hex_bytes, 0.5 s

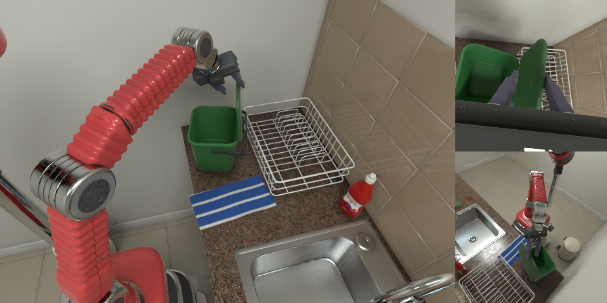R 22 545 745, 38 79 48, 91 -42 -3, 56. Camera 907, 1 76 65, 100 -1 0

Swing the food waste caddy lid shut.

7C32BA8615466696B3972
